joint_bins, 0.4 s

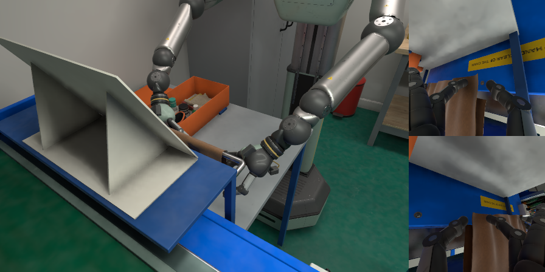R joints 76 24 -106 45 -15 17 -6, 837 -146 152, 58 51 -64, -66 75 1, 33, tips 0 -26 145, 23 102 129, 0 25 147, -23 101 131. L joints 73 16 -99 38 -19 14 -11, 846 92 144, 58 -51 -64, 65 76 -1, 33, tips 0 27 145, 23 -102 130, 0 -25 147, -23 -103 129. Torso joints 888. Base. Camera 1274 372 711, -62 -49 -61, -59 80 -5

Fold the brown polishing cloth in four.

128 125 129 128 127 126 129 67 128 128 128 128 128 128 128 128 128 128 128 129 128 125 128 127 128 126 129 68 128 128 128 128 128 128 128 128 128 128 128 128 128 128 128 128
